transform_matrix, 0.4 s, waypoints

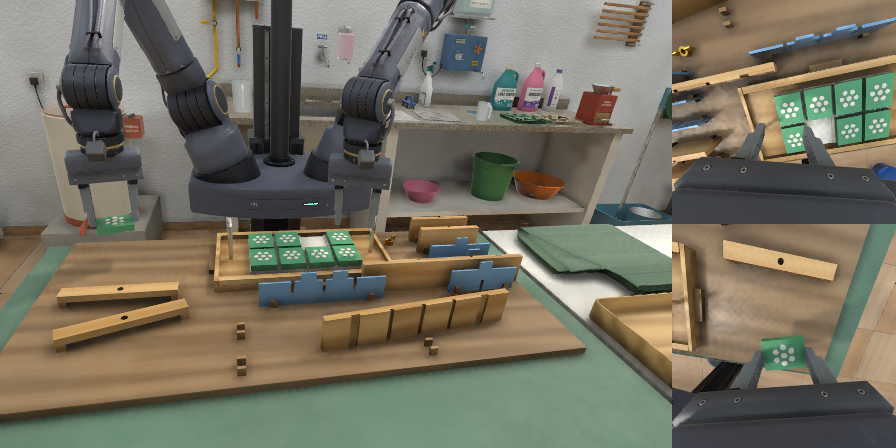R 366 -333 107, 1 0 -100, 27 -96 0, 59. L 420 104 115, 0 0 -100, -28 -96 0, 54. Base. Camera 1114 -108 452, -87 22 -43, 21 98 7
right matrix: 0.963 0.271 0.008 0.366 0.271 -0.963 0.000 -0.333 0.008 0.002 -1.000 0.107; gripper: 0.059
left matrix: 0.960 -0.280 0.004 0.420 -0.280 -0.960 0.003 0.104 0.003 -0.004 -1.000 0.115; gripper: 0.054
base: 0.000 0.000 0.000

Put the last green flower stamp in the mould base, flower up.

right matrix: 0.768 0.641 0.001 0.367 0.641 -0.768 0.004 -0.213 0.003 -0.002 -1.000 0.140; gripper: 0.049
left matrix: 0.597 -0.802 0.001 0.538 -0.802 -0.597 0.003 0.136 -0.002 -0.003 -1.000 0.127; gripper: 0.024
